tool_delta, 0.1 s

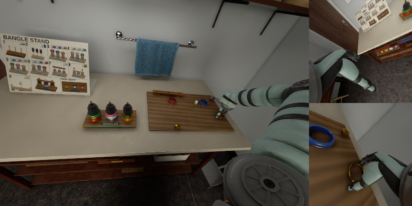R 492 500 520, 0 100 1, 80 -1 59, 69, tips 12 -2 104, 18 80 105, 3 80 105. L -455 215 -145, 0 100 0, 59 0 -81, 81, tips 13 10 103, 18 -89 104, 3 -90 105. Base. Head -37 31. Camera 521, 9 66 74, 99 -14 0

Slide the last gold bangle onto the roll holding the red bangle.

R500500504500500500501t500499500i500500500m500500500 L499501500500500500500 B500500500 E500500
